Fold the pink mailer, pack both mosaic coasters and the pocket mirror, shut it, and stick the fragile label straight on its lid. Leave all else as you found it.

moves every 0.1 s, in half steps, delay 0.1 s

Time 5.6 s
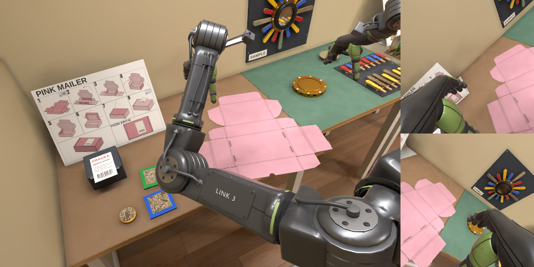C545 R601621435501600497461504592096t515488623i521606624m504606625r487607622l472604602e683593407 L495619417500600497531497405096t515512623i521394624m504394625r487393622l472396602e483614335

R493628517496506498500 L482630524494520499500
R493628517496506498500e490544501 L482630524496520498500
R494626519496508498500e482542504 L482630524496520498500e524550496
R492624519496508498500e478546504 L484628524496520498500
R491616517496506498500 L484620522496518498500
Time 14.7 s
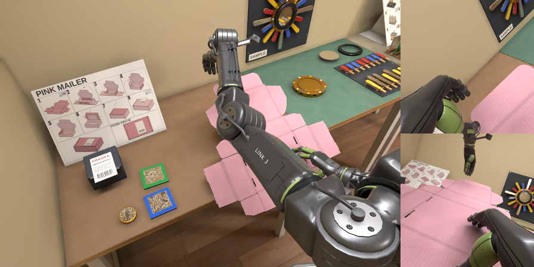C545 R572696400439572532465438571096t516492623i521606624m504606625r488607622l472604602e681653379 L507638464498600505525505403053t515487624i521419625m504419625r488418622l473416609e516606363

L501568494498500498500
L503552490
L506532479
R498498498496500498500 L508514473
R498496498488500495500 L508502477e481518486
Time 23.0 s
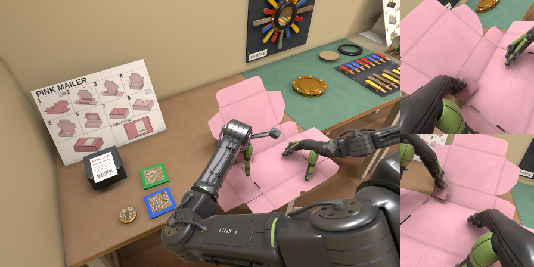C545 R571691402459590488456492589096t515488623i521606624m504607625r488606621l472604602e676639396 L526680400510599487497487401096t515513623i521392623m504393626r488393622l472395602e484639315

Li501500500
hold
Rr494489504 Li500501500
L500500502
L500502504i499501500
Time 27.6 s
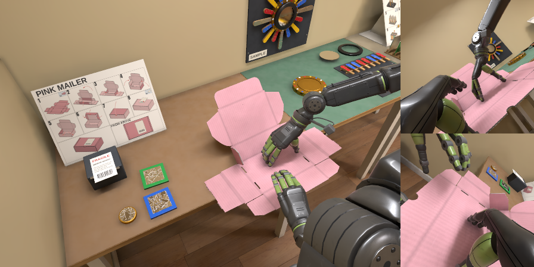C545 R561691412503600502409504459096t515488623i521606624m505606624r487607621l472605602e648612415 L554683368490566575509575435096t515513623i521394624m504394626r488393622l472395602e530660247

Rm499501502
hold
Rm499502503
hold
Rm499502503
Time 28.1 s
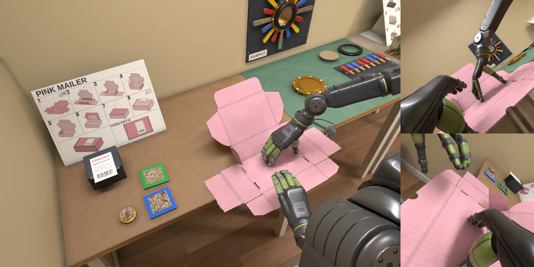C545 R561692412500600502409501459096t515488623i521606624m505606624r487607621l472605602e649614414 L554683368490566575509575435096t515513623i521394624m504394626r488393622l472395602e530660247

hold
Rm498501503 L496500502
hold
hold
hold
hold
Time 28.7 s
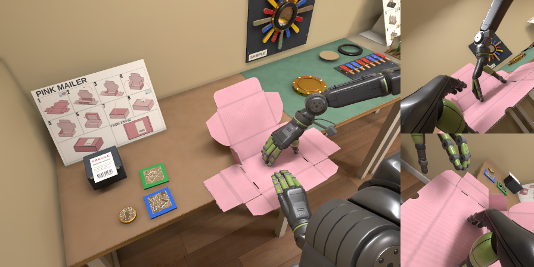C545 R561692412499600502409500459096t515488623i521606624m504607626r487607621l472605602e649614414 L554683368490566575509575435096t515513623i521394624m504394626r488393622l472395602e530660247

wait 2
Rm499499501
L498504502
L501520510502500500500
Rm499498501 L504536518504500500500
L503540530504500502500
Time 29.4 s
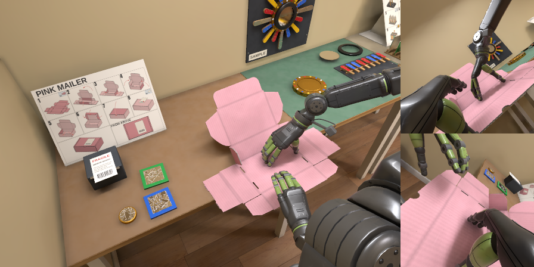C545 R561692412499600502409500460096t515488623i521606624m504608625r487607621l472605602e649614414 L554686369489565575509576436096t515513623i521394624m504394626r488393622l472395602e530661248

L499534538
Rm500497502 L494518545502502500500
L492498543
Rm500496503 L491476531
L492460519496498498500
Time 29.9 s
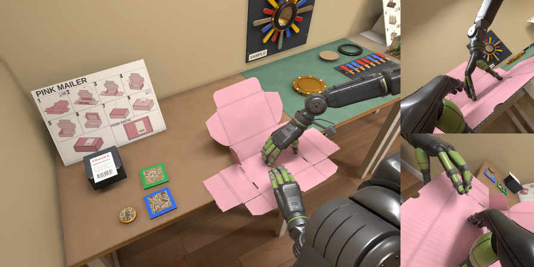C545 R561692412499600502409500460096t515488623i521606624m503608624r487607621l472605602e649614414 L554690379490563577508577437096t515515622i521394624m504394626r488393622l472395602e530666257

Rm501495503 L489452515490498499500t500496501
Rm502494503 L487446517486500499500t500494502
L482450524478502498500t499492503
Rm503493503 L479460530469502495500t499492503
Rm503492503 L473468537465502495500t498491503
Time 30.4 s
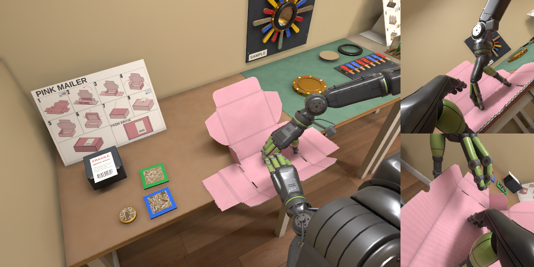C545 R561692412499600502408500460096t515488623i521606624m502610625r487607621l472605602e649614414 L551679384491573567510568427096t517516622i521394624m504394626r488393622l472395602e529668261

Rm503492503 L466474545466502497500
Rm503491502 L461482554472500499500t497492502
Rm504491502 L457496556478498498500t496493502e460494586
Rm504490502 L458508552484496499500e472492567
Rm504489503 L462516546488496501500t494493502e482492548
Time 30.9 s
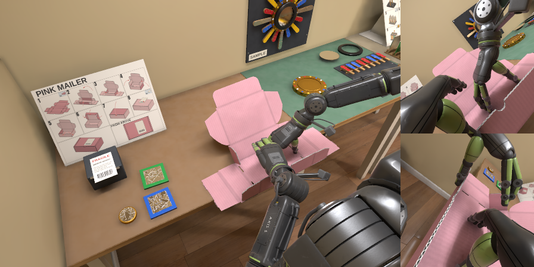C545 R561692413499600502408500460096t515488623i521606624m503609625r487607621l472605602e649614414 L542676395494588547513547413096t519513623i521394624m504394626r488393622l472395602e514668285

L471518535494496501500t492493501e491494531
Rm503488503 L482510518e493498513
L490504505500500502500t492493501e496500502
Rm503487503 Lt493494502
hold
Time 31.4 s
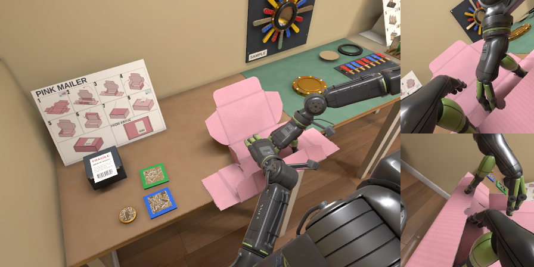C545 R560692413499600502408500460096t515488623i521606624m503609624r487607621l472605602e649614414 L538679401493590543516543411096t515511623i521394624m504394626r488393622l472395602e512668293

Rm504486503 Lt494495501
Lt495495501
Rm504485504 L496500496
L502492482504504502500t497496501
R511522493m503484504 L511486463508506503500
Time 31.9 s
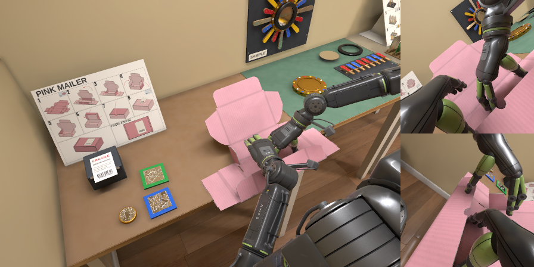C545 R560692413499600502408500461096t515488623i521606624m504609625r487607621l472605602e649614414 L538678401493590543516544411096t513510623i521394624m504394626r488393622l472395602e512668293

Rm503484503 L517488440514508503500
L519494424518508502500t499499500
Rm503484503 L508504427514506503500t500501500
L490510439506504501500
L460516451492502499500t503504499
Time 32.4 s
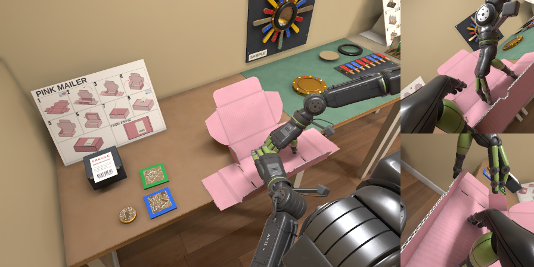C545 R560692413499600502408500461096t515488623i521606624m504607625r487607621l472605602e649614414 L541677385494584554509554416096t512509624i521394624m504394626r488393622l472395602e512666274

Rm503484503 L433520464480502498500e420442477
L428516478478502498500e417440495
Rm502483502 L439508491482500500500e438452506
L455494516490498499500e460474524
L468482541496496500500
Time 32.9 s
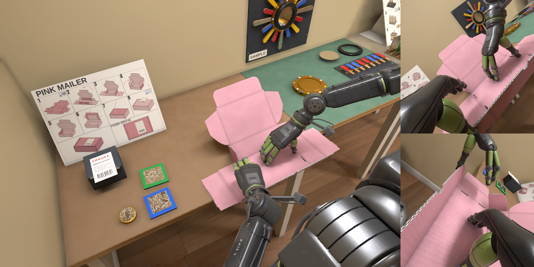C545 R560692413499600502408500460096t515488623i521606624m504607625r487607621l472605602e649614414 L525681378496591541509541409096t515512623i521394624m504394626r488393622l472395602e496653267

L481480558498494500500
L494480565498492498500
L514484561491490491500
L533488553484490481500t501499501
Rm502491503 L552494540484492477500
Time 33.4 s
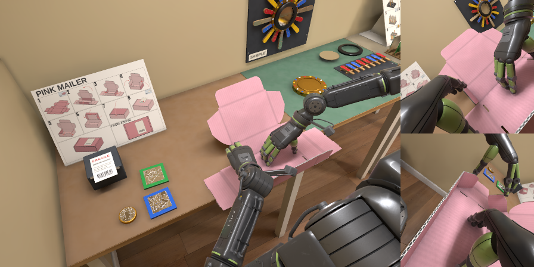C545 R560692412499600502408500460096t515488623i521606624m505599625r487607621l472605602e649614414 L523676393498593536518535408096t514513622i521394624m504394626r488393622l472395602e495656283

Rm501495503 L560502523484492479500t502498501
Rm500500503 L559510505489494485500
Rm500502503 L550514496493496489500
Rm500504503 L530510493
Rm500506503 Lt503500500
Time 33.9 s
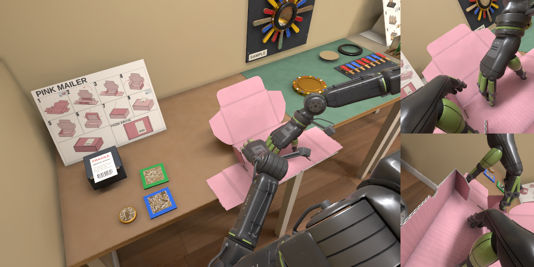C545 R560691412499600502408500460096t515488623i521606624m506596626r487607621l472605602e649614415 L538678396511596525527522406096t514512623i521394624m504394626r488393622l472395602e504663297

Rm499508502 Lt503500500
Rm499510502
Rm499511501
Rm498513501
Rm498514500 Lt502501500
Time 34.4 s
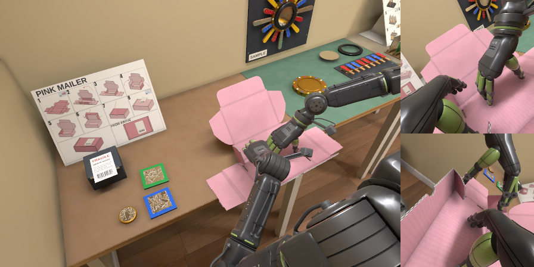C545 R561691413499600502408500460096t515488623i521606624m505598626r487607621l472605602e649614415 L538678396511596526527522406096t515511623i521394624m504394626r488393622l472395602e505663297

Rm498515499
Rm498516499
R503524494m498513499 L494496505505502508500
R506518495 L491488507514504519500
R506514495m499498501 L480484502518506522500t501500500
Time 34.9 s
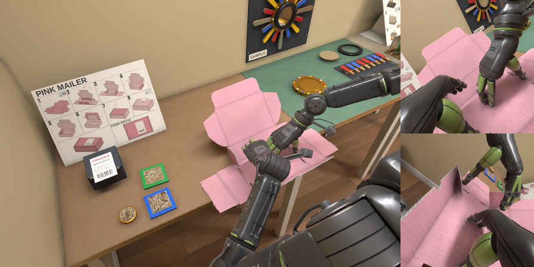C545 R561692412500600502409500460096t515488623i521606624m503618624r487607621l472605602e649614414 L537678397507596528525525407096t516512623i521394624m504394626r488393622l472395602e505663296

Rm499494502 L469484491518506522500e473484468
Rm500490503 L459488474511506513500t499500500
Rm500488504 L454492454502506500500
Ri500498501m500486504 L446496431486504483500
Rm500484504 L443496407473504466500t499500500
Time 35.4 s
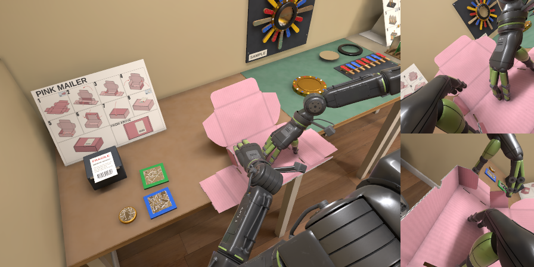C545 R561692412500600502409501459096t515488623i521606624m503618623r487607621l472605602e649614415 L527675390500593536517536408096t516512623i521394624m504394626r488393622l472395602e497658287

Rm501482503 L445496397466506457500
Rm501480503 L447494396464506455500
R510514499m501479503 L449496404466506457500
Ri501501500m501479504 L456498418472504460500
Ri501502500m501480504 L463500427477502464500
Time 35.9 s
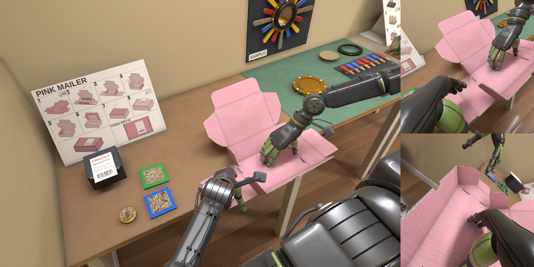C545 R560692412501600502409501459096t515488623i521604625m503611623r487607621l472605602e648614415 L514674363536593507518500402096t515512623i521394624m504394626r488393622l472395602e476625265

Rm501481503 L466510439481500466500
Ri500501500m501483503 L471524450489496467500
L474534456495494468500
L477548464501490468500
L480562474507486467500
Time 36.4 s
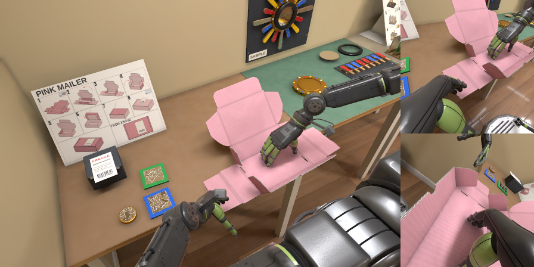C545 R560691412500600502409501459096t515488623i522606624m504603625r487607621l472605602e649614415 L506680348563578498517484403096t515512623i521394624m504394626r488393622l472395602e473601260

Rm500489503 L482570480511484467500e526584474
L491568487513484471500e541608466
Rm500491503 L501564494514484477500e553612467
L521550514513486485500e550596479
Rm500492502 L539536531508486495500e538570495
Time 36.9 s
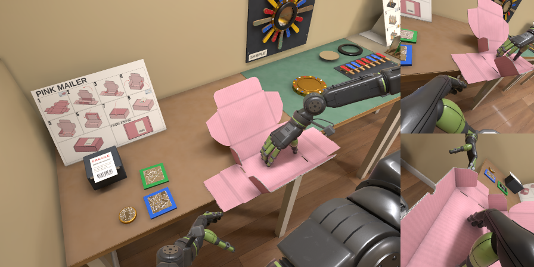C545 R560691412500600502409501459096t515488623i522606624m504603626r487607621l472605602e649614415 L504697345580558516528489405096t515512623i521394624m504394626r488393622l472395602e481623254

Rm501493502 L539514533504490502500e518534502
Rm501494502 L528490526502494504500e500502504
L516460519499502506500i501500500e475464510
Rm500495502 L507434513493512509500
L502418518489526513500
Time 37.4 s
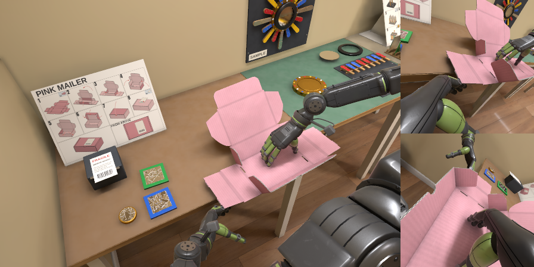C545 R560691412500600502409501460096t515488623i522606624m504603626r487607621l472605602e649614415 L511695351578559521531491405096t515512623i521394624m504394626r488393622l472395602e484629254

Rm500496502 L498414526485536517500
L501416534484538522500
Rm500497502 L508422541484538526500
L520430546486528527500
Rm500498501 L535436551493514529500
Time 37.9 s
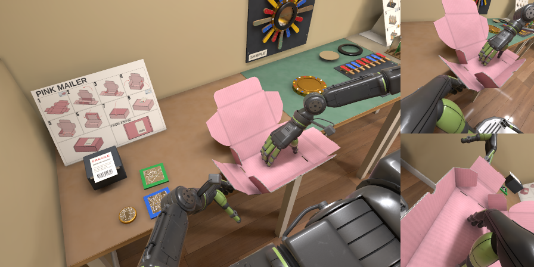C545 R560691412500600502409501460096t515488623i522606624m505604626r487607621l472605602e649614415 L512675358567574488504481402096t515512623i521395624m504394626r488393622l472395602e473616265

L549448552501502530500
Rm499499501 L559458551507494530500
L567472552510492527500i501498499
Rm499499502 L569482554510492525500
Rm499500502 L561490549508492523500
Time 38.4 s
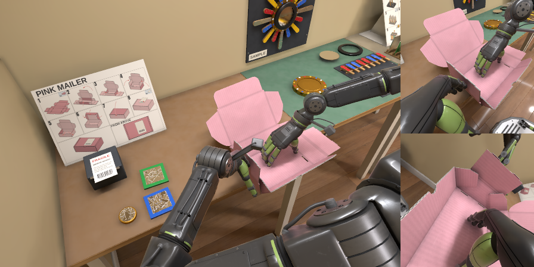C545 R561691412500600502409501459096t515488623i522606624m504605625r487607621l472605602e649614415 L525664372545589491509485402096t515512623i521396624m504394626r488393622l472395602e473626281

L548496540508494517500i501497499
L528500524505496510500i501498499
Rm499500501 Li501499500
L502500500i501501500
Rm499500501 Li501503501
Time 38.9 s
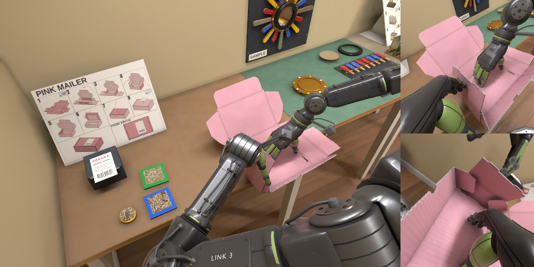C545 R561691412500600502409501459096t515488623i522606624m504605625r487607621l472605602e649614415 L534664379536593496515490402096t515512623i521394624m504394626r488393622l472395602e477635295

Li501504501
Rm499501502 Li501505502
L502500498i500505502
L504500498i500505502
Li500505501
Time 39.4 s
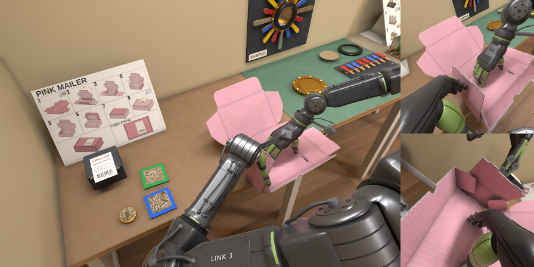C545 R561691412500600502409501459096t515488623i522606624m504606625r487607621l472605602e649614415 L534664379536593496515490402096t515512623i521399626m504394626r488393622l472395602e477635295

Rm499501501
Li501501500
Rm499502501
L493498495
L478500482497502494500i501499500
L455502466495506484500
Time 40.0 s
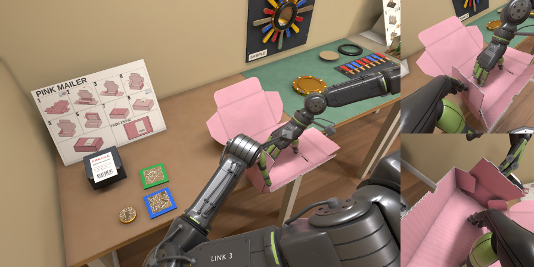C545 R561691412500600502409501459096t515488623i522606624m504606625r487607621l472605602e649614414 L534664378536593496515490402096t515512623i521403626m504394626r488393622l472395602e477635294

L427508444490508475500i500499500
L414512433489508469500
L416518435491508469500i500497499
Rm499502501 L427516444494508472500i500494499
L434502456496508482500i500494498
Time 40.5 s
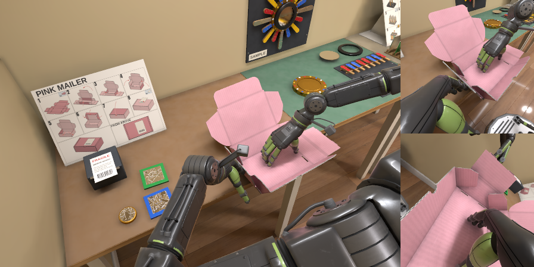C545 R561691412500600502409501459096t515488623i522606624m504606625r487607621l472605602e649614414 L516666364554583486505481402096t515512623i521401626m504394626r488393622l472395602e472619273

R506512497m499503501 L445486467497508492500
R506494497 L462480483500510500500
R508470499e497468506 L482472506505516512500i500497499
R509442505m500501500e503450510 L505462532512528527500
R515420513m501498499 L529456554518542539500
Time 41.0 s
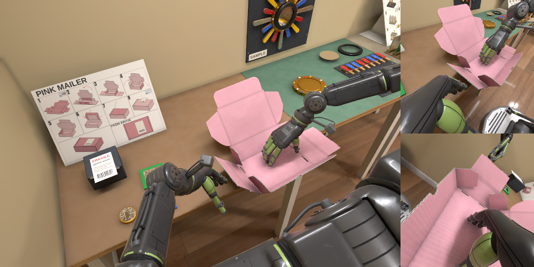C545 R562689412503600502409504459096t515488623i522606624m503608626r487607621l472605602e649611415 L503664357557580481495480402096t515512623i521398626m504394626r488393622l472395602e471612268

R528408520 L551462572524552540500i500497499
R537404531498506498500 L570474584527562538500
R550418540496514496500 L586494585527568532500
R560434547494526497500e559462491 L596506586527570528500e530544636
R575452556490542495500e569468484 L600512585526568526500e540530631
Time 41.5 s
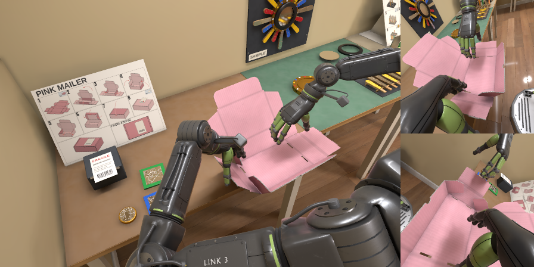C545 R569667419505600501407505464096t515488623i522606624m504606625r487607621l472605602e659599415 L515657377517597482452492413096t515512623i521394624m504394626r488393622l472395602e473628295

R588470564486554495500e572480479 L597514580528560524500
R597484570483562493500 L590518566528544522500
R595492572485564493500 L577526553526526520500
R585500571485560493500 L558538537521510514500
R566512568487552493500 L536558523515502509500
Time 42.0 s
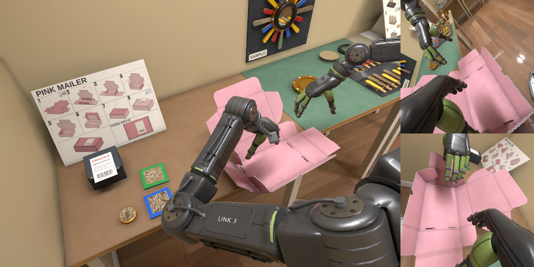C545 R592659435506599485401508511096t515488623i522606624m504606625r487607621l472605602e678594409 L539662398490599504418494443096t515512623i521394624m504394626r488393622l472395602e485635323

R537524559491538495500e496502502 L517582509508500503500
R506536550496522496500 L504594502504500502500
R482550544498510498500 L500590498
R469568535 L500574496
R468586525 L500552496
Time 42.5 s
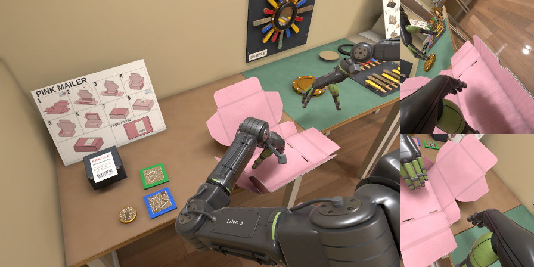C545 R600667451503597475409513540096t515488623i522606624m504606625r487607621l472605602e677596410 L544683402485598511418494444096t515512623i521394624m504394626r488393622l472395602e490643321

R475588512 L500536498
R486570501 L500528498
R492542497e478520504 L500522496
R496518498 Lm500498500
L495520494
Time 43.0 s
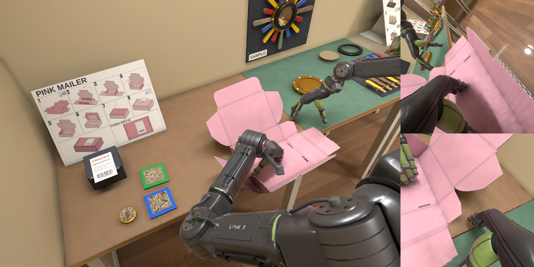C545 R595687455503597475409513540096t515488623i522606624m504606625r487607621l472605602e666608413 L544692402487598513417496444096t515512623i521394624m504396625r488393622l472395602e492647319

Lm501497501
hold
L497516494
R500498498
R485502487 Lm501496501
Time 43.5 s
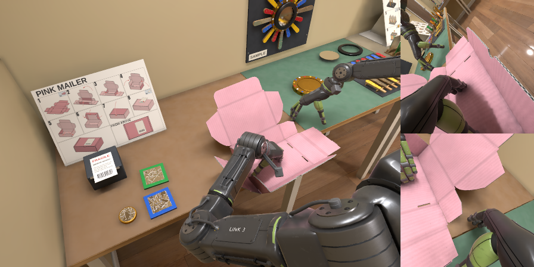C545 R595687455503597475409513540096t515488623i522606624m504606625r487607621l472605602e666608413 L544692402488598514417498444096t515512623i521394624m504395625r488393622l472395602e492647318

R470504475
R469496463500500498500
R482484459
R502468456 Lm501495501
R517458448 Li500501500
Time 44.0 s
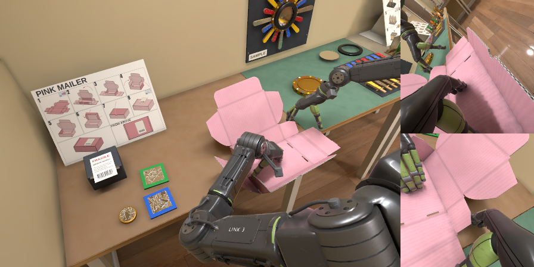C545 R589686447504597475410514541096t515488623i521606624m504606625r487607621l472605602e665605414 L544692402488598514417498444096t515512623i521394624m504395625r488393622l472395602e492647318

R511456443
R495460440500500500500e520458496
R473470442 Lm501494501
R453480446502500500500 Li500498499
R438492453506508497500 Li500497499m501493501
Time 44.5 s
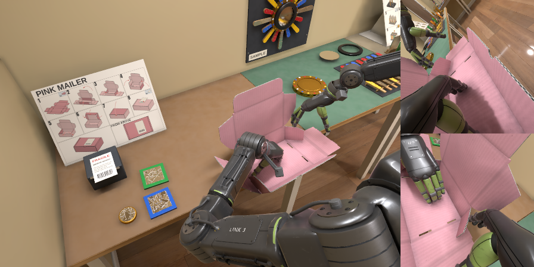C545 R588677432504597476410514542096t515488623i520605624m503605626r487607621l472605602e672595412 L544692402488598514418498443096t515512623i521397625m504396626r488393622l472395602e492647318

R433504464509516493500 Lm501492500
R436512476513520493500 Li501496499m501492500
R445516487513520493500i501502499 Li501496499m501492500
R463510493510514495500i501502499e452500506
R486504499 Li499500500m501493500e505498508
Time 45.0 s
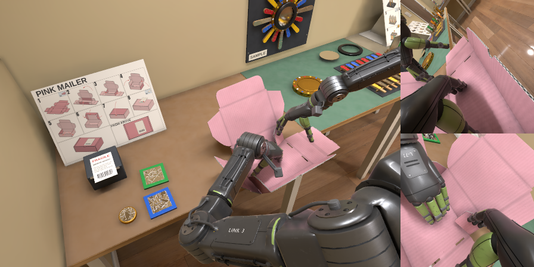C545 R572679425507599484418515555096t515488623i521605624m504606625r487607621l472605602e656592416 L544692402488598515418498443096t515512623i522393624m504394626r488393622l472395602e492647318

Ri501502499 Li500501500
Lm501493499
Lm501495499
Ri500499500
R502498500i499497501 Lm501495500
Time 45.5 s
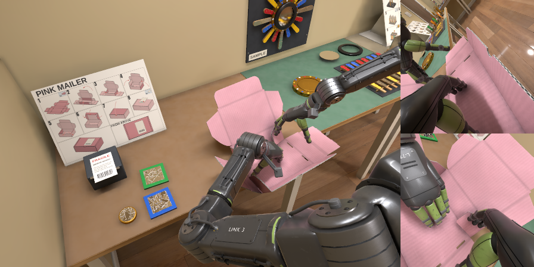C545 R571679426507599485419514556096t515488623i522606623m504606625r487607621l472605602e653591416 L544692402488598515418498443096t515512623i521394624m504392625r488393622l472395602e492647318

R504498502i499495502 Lm501496500
Ri499495502
Ri499500500 Lm502497500
Ri500503499
Ri500504499 Li499501500m502497500
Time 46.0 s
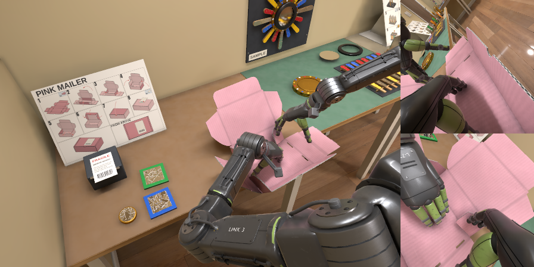C545 R572679426507599485419514556096t515488623i521602625m504606625r487607621l472605602e654591416 L544692402488598514418498443096t515512623i521394624m504392625r488393622l472395602e492647318

R508498501498498502500 Lm502498501
R529492507492490505500i500503499e538500495 Li499502501
R552486515487482507500e563512490 Li500503501
R567484526485478509500e579520485 Li500505502e507494507
R571488530491482511500 Li500506501m502499501
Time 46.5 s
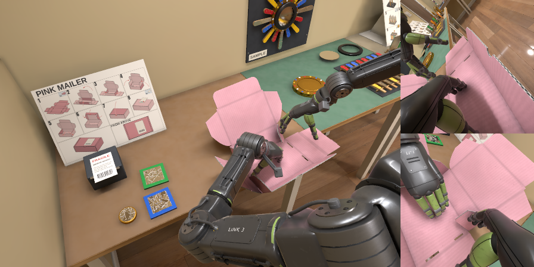C545 R579677428505598479413514548096t515488623i521606624m504606625r487607621l472605602e661592415 L544692402488598514418498443096t515512623i521395624m504392625r488393622l472395602e492647318

R564496520503492512500
R553498507513504513500i500499501 Li500506501
R539500492519510514500 Li500507502m502498500
R528498481522512518500e565520468 Li500508502e503502510
R524498476522512520500e572544457 Li500510503
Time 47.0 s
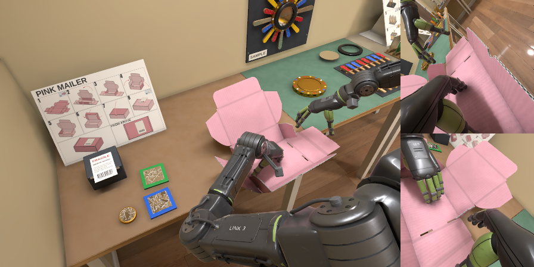C545 R593677431493599488412499548096t515488623i521606624m504606625r487607621l472605602e680594409 L544692402488598514418498443096t515512623i520397624m504394625r488393622l472395602e492646318

R526500476524514520500e572562449
R526500476526516520500 Li501511503
R528502473526516520500
R526502474526516522500
R523506464524514518500
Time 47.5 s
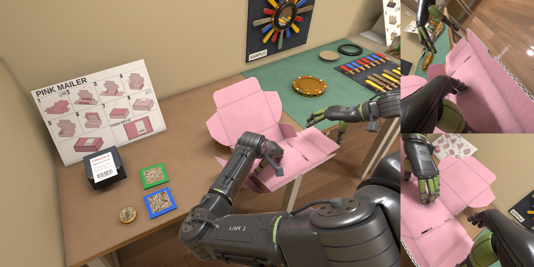C545 R599677425475596513422472556096t515488623i521605624m504606625r487607621l472605602e698608395 L545692402488598514418498443096t515512623i520399625m505393625r488393622l472395602e492647319

R518514450517510515500
R499518444511506509500 Li502510502
R477518444
R456512460 Lm500499500
R448504483 Li503510502m499500500
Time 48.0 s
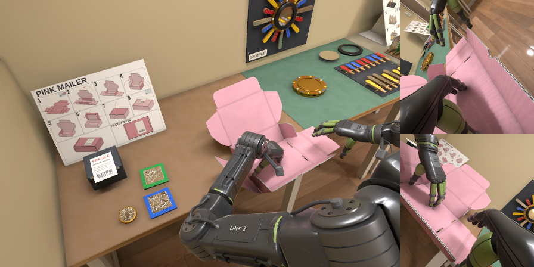C545 R599681413468591525429459557096t515488623i521605624m504606625r487607621l472605602e703617387 L545692402488598514418498443096t515512623i520399625m505392625r488393622l472395602e492647319

R451488510500502500500
R457474536500504500500e465502533 Lm499501500
R458470544498506500500t501500500
R451472539496508498500 Li503510502
R442476521488508499500 Lm500501500
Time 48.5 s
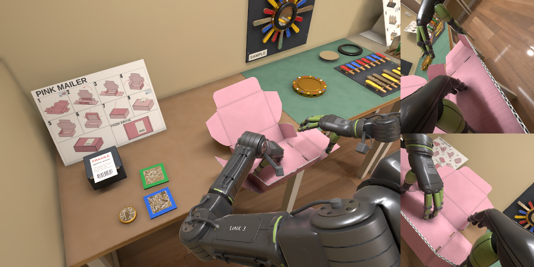C545 R587676419469592525431460560096t514486622i521605624m504606625r487607621l472605602e693622395 L545692402488598514418498443096t515512623i520399625m504393625r488393622l472395602e492647319

R436482500478508498500t502502501 Li504510502
R438494477472508497500t502503501
R446506461472508497500e438512528
R458514454480506500500t503503501
R472518454488504501500
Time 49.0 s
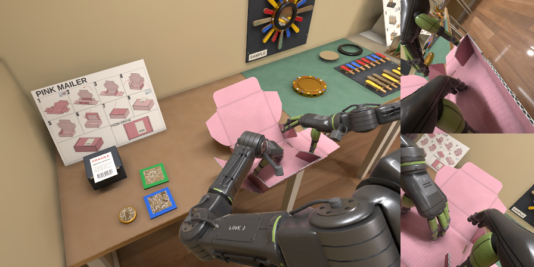C545 R572675415472596507435475572096t514488623i521605624m504606625r487607621l472605602e678625404 L544692402489598514418499443096t515512623i521399625m504394625r488393622l472395602e492647319

R487516465t503500500
R496506482
R499502494t502499500
hold
Rt501498499
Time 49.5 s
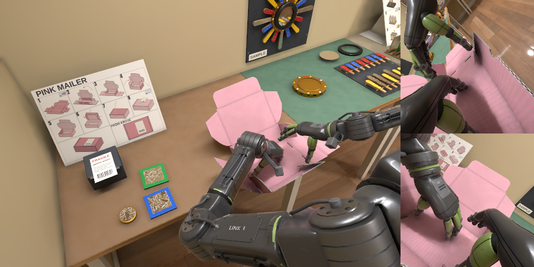C545 R569678409472596504436478573096t516489623i521605624m504606625r487607621l472605602e673629404 L544692402488598514418499443096t515512623i521399625m504394625r488393622l472395602e492647319

hold
hold
hold
R498498498t502499500
Rt502500500
hold
